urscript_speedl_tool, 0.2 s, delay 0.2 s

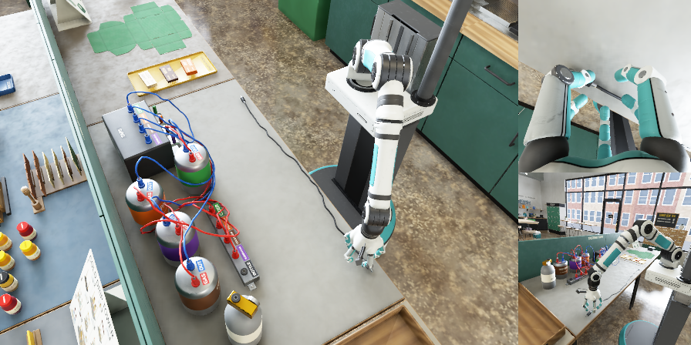R 343 1248 654, 0 100 1, -18 -1 98, 60, tips 0 -37 147, 36 -12 147, 22 31 147, -22 31 147, -36 -12 147. Base. Camera 1285, 0 78 63, 100 0 0

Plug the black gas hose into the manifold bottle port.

speedl(in_tool([0.003, 0.002, 0.029, 0.00, 0.00, 0.00]), a=5)
rq_move(213)
set_thumb([0.000, 0.038, 0.000])
set_index([-0.031, 0.011, 0.001])
set_middle([-0.019, -0.027, 0.001])
set_ring([0.020, -0.028, 0.001])
set_little([0.036, 0.011, 0.001])
set_base([0.000, 0.000, 0.00])
